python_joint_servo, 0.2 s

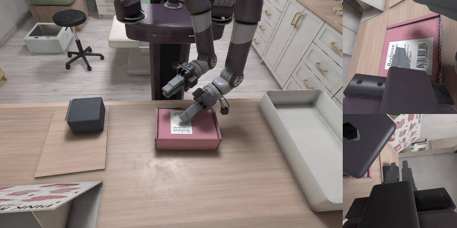R joints -54 38 62 61 105 -87 -109, 425 -56 984, 65 -75 -13, 9 -10 99, 13. L joints -3 39 49 81 -67 -54 -36, 489 2 913, 38 -76 -52, -78 4 -63, 0. Torso joints 773. Base. Camera 927 -103 1446, -65 9 -76, 8 100 5
right.servo_j([-0.941, 0.666, 1.079, 1.063, 1.828, -1.518, -1.901])
right.gripper.move(0.013)
left.servo_j([-0.052, 0.676, 0.861, 1.422, -1.166, -0.938, -0.631])
left.gripper.move(0.000)
torso.move(0.773)
base.move(0.000, 0.000, 0.000)

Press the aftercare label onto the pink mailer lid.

right.servo_j([-0.893, 0.540, 1.131, 1.174, 1.780, -1.494, -1.869])
right.gripper.move(0.053)
left.servo_j([-0.051, 0.627, 0.912, 1.477, -1.132, -0.961, -0.694])
